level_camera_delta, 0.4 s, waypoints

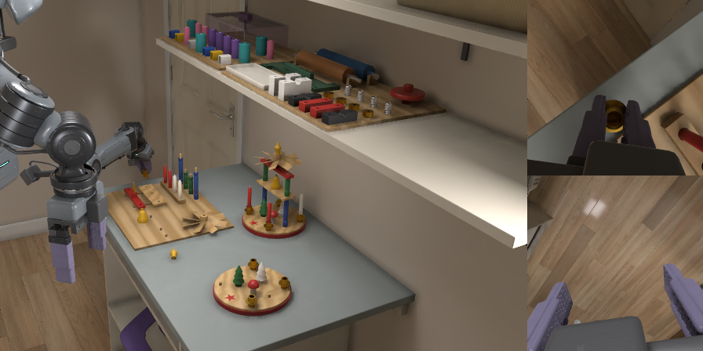R -277 540 853, 0 100 0, -23 0 -97, 94. L -431 975 2211, 13 90 42, 96 0 -29, 20. Base. Camera 1043, 2 41 91, 100 -4 0

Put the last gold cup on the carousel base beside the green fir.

R500500499 L561477375500520501496 B500500500
